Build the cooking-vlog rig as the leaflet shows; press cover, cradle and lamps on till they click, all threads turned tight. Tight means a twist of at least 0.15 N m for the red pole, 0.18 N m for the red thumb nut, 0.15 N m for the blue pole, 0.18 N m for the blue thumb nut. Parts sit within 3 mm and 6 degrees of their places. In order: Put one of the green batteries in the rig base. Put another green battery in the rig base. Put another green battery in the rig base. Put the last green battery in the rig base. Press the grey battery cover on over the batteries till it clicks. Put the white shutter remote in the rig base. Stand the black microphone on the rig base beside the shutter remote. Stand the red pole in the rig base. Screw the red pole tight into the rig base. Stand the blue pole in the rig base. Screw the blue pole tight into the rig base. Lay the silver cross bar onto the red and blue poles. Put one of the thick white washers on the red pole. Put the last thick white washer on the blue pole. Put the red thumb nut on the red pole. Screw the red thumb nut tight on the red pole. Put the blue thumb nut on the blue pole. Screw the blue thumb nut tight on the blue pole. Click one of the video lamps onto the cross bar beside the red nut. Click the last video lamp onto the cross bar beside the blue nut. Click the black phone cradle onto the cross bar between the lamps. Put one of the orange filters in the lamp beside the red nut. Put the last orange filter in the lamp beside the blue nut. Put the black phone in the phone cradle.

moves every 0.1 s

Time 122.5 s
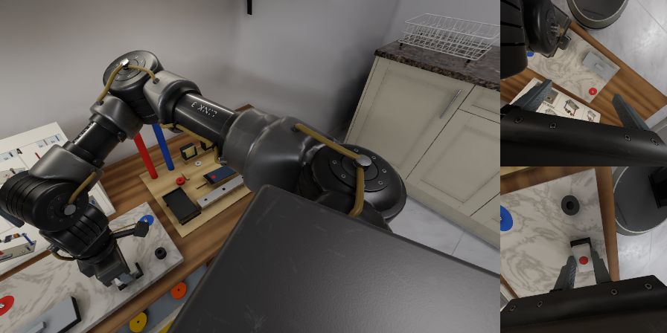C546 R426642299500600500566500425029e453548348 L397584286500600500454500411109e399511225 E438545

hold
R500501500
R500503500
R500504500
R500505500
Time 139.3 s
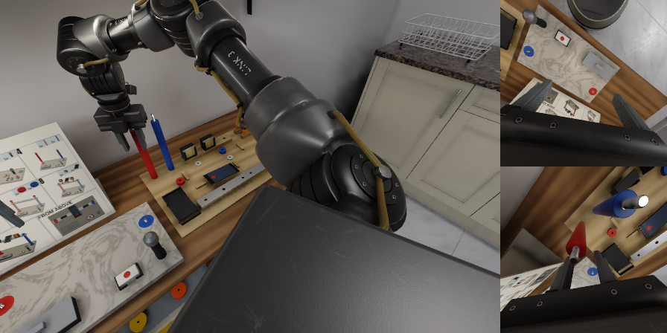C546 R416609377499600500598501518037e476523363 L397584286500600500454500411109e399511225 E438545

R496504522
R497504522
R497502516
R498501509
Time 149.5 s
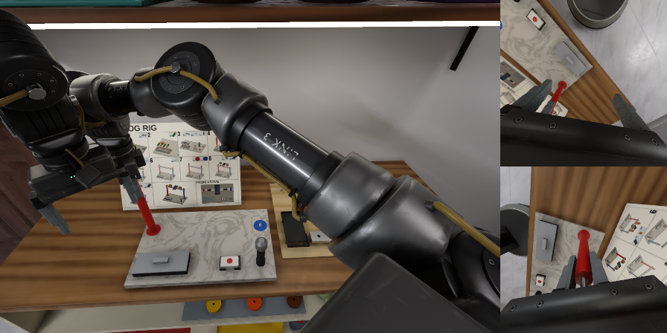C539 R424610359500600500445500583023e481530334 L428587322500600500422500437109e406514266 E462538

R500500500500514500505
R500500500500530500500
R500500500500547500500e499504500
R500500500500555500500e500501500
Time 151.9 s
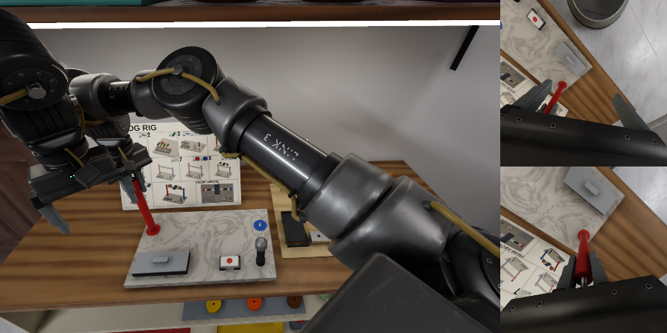C539 R424610359500600500433500426023e481531334 L428587322500600500422500437109e406514266 E462538

R499500500500511500508
R499500500500482500500
R499500500500457500500
R500500501500444500500e501496500
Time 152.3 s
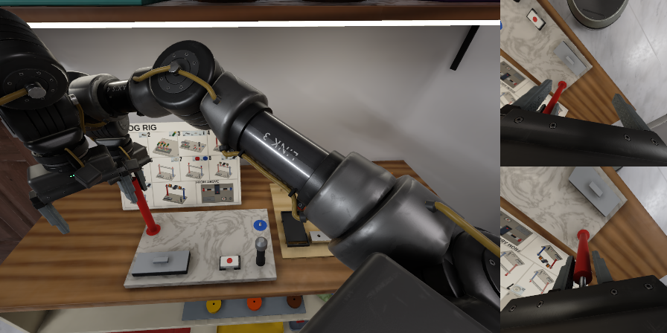C539 R424610359500600500455500411031e481529333 L428587322500600500422500437109e406514266 E462538

R501500500500437500500e501499501
R500499500500437500500e501502501
R500500500500437500500e500501500
R500499500500437500500e501501501
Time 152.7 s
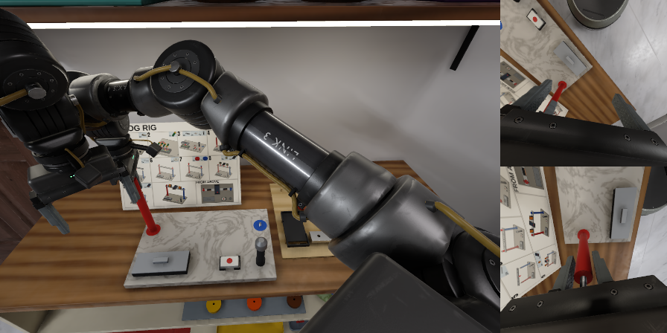C539 R424610359500600500535500406031e481529333 L428587322500600500422500437109e406514266 E462538

R500500500500436500500
R500500500500436500500e500500500
R500500500500437500500e500501500
R500500499500437500500e500503501
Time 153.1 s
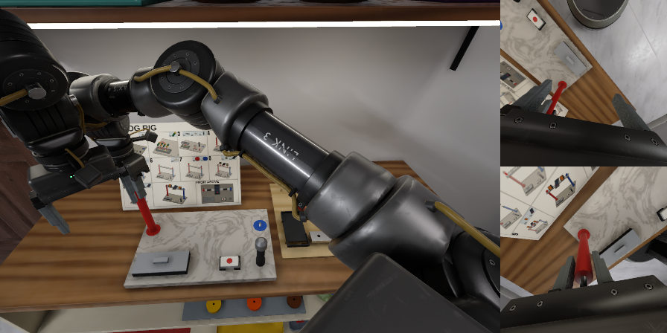C539 R424610359500600500593500463031e481529334 L428587322500600500422500437109e406514266 E462538

R500500500500437500500e500500500
R500500500500436500500e500500500
R500500500500436500500e500500500
R501499500500437500500e500500500
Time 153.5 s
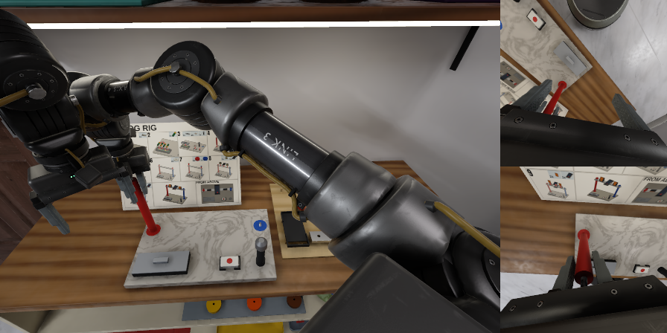C539 R424610359500600500590500544031e481529334 L428587322500600500422500437109e406514266 E462538

R500499500500436500500e501499500
R500500500500436500500e501500500
R500500500500437500500e502500501
R500500500500437500500e502500501
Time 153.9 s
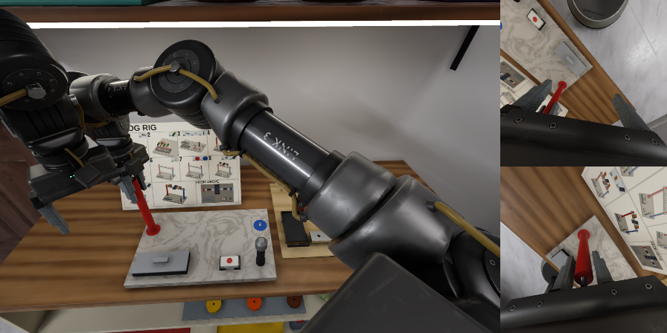C539 R424610359500600500528500596031e481529334 L428587322500600500422500437109e406514266 E462538

R500499500500436500500e500500500
R500500500500436500500e500500500
R500500500500437500500e500500500
R500500500500439500500e500500500
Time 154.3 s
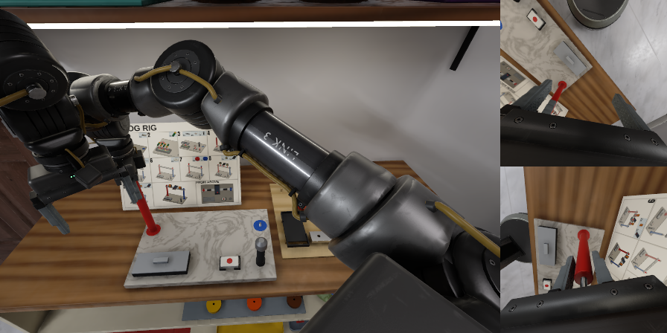C539 R424610359500600500447500585031e481529334 L428587322500600500422500437109e406514266 E462538

R500499500500446500500e500500500
R500499500500458500488
R500500499500487500500e499505501
R500500499500518500500
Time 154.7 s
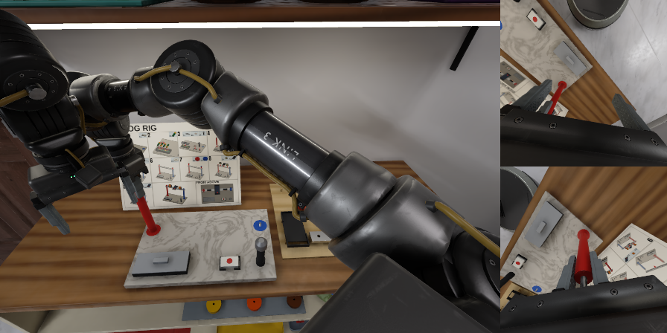C539 R424610359500600500418500558024e481529334 L428587322500600500422500437109e406514266 E462538

R500501499500544500500e500508502
R500501500500556500500e501502501
R500501500500562500495e500500500
R500501500500564500500e500500500
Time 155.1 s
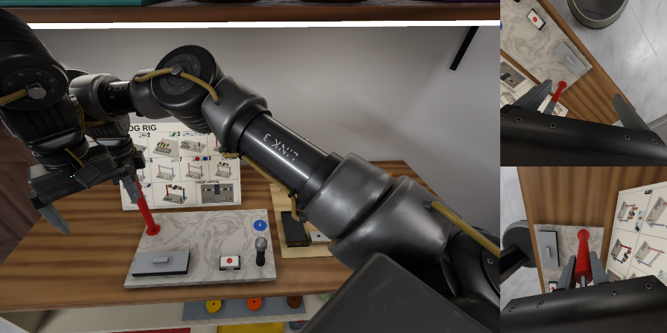C539 R424610359500600500477500597023e481531334 L428587322500600500422500437109e406514266 E462538

R500501500500564500500e501502501
R500501500500563500500e500501500
R500501500500563500500e502500501
R500501500500563500500e502499501
